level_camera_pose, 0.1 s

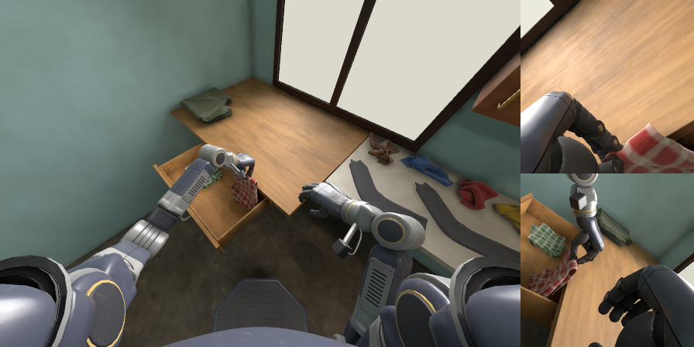R 149 485 253, -19 94 28, -54 -34 77, 31, tips 15 24 124, 21 70 125, 4 70 125, -13 70 121, -28 72 109. L -54 605 463, 4 100 3, -71 5 -71, 0, tips 15 -33 124, 24 -48 125, 7 -47 125, -10 -43 56, -22 -42 51. Base. Head 0 52. Camera 1408, 0 79 62, 100 0 0
R537621313481594528446466577031t500500500i500500500m500500500r500500500l500500500 L487651366504600503429505429000t500500500i500500500m500500500r500500500l500500500 B500500500 E500500

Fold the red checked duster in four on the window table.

R537621313481594528446466577032t500499500 L487651367504600504429506429000t505461481i494517491m497518488l501500500
